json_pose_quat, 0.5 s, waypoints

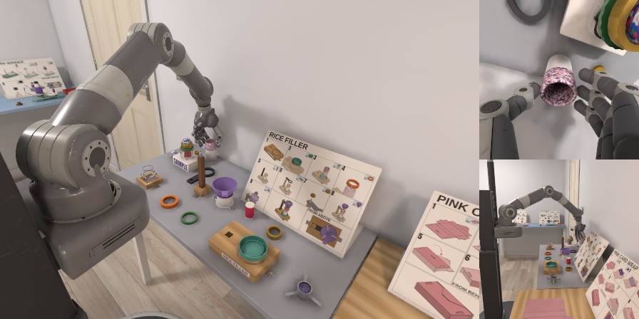R 768 245 101, 21 2 -98, -12 99 0, 58, tips 0 -42 176, 30 39 178, 0 39 178, -30 39 178. Camera -120 -501 654, 73 47 -49, 56 -83 3
{"arm": {"position": [0.768, 0.245, 0.101], "rotation": [0.106, -0.060, 0.993, 0.004], "gripper": 0.058, "thumb": [0.000, -0.042, 0.176], "index": [0.030, 0.039, 0.178], "middle": [0.000, 0.039, 0.178], "ring": [-0.030, 0.039, 0.178]}}

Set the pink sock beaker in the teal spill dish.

{"arm": {"position": [0.768, 0.245, 0.093], "rotation": [0.106, -0.060, 0.992, 0.004], "gripper": 0.038, "thumb": [0.000, -0.025, 0.173], "index": [0.030, 0.030, 0.177], "middle": [0.000, 0.030, 0.177], "ring": [-0.030, 0.030, 0.177]}}
